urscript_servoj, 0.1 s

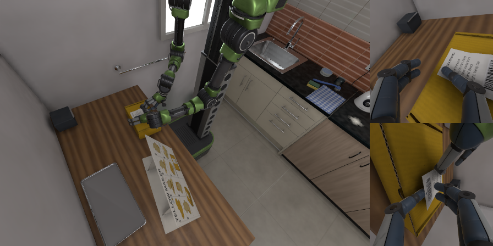R joints -45 -11 112 -12 -90 47, 447 -13 947, 83 -5 -55, 55 -3 83, 15, tips 0 -18 146, 12 14 146, -12 15 147. L joints -5 5 89 48 -97 5, 557 19 945, 54 -64 -55, -84 -39 -38, 41, tips 0 29 145, 12 -29 147, -12 -29 147. Torso joints 732. Base. Camera 738 666 1834, -41 -42 -81, -81 58 11
servoj([-0.7786, -0.1886, 1.9598, -0.2128, -1.5787, 0.8198]) # right
rq_move(224) # right
set_thumb([0.000, -0.018, 0.146]) # right
set_index([0.012, 0.014, 0.146]) # right
set_middle([-0.012, 0.015, 0.147]) # right
servoj([-0.0785, 0.0930, 1.5614, 0.8440, -1.6919, 0.0825]) # left
rq_move(172) # left
set_thumb([0.000, 0.029, 0.145]) # left
set_index([0.012, -0.029, 0.147]) # left
set_middle([-0.012, -0.029, 0.147]) # left
set_torso([0.732])
set_base([0.000, 0.000, 0.0000])

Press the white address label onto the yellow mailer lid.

servoj([-0.6837, -0.0953, 1.9569, -0.0377, -1.8224, 0.7371]) # right
rq_move(220) # right
set_thumb([0.000, -0.019, 0.145]) # right
set_middle([-0.012, 0.014, 0.146]) # right
servoj([-0.0837, 0.0904, 1.5524, 0.8278, -1.6782, 0.0785]) # left
rq_move(154) # left
set_thumb([0.000, 0.037, 0.146]) # left
set_middle([-0.012, -0.028, 0.147]) # left
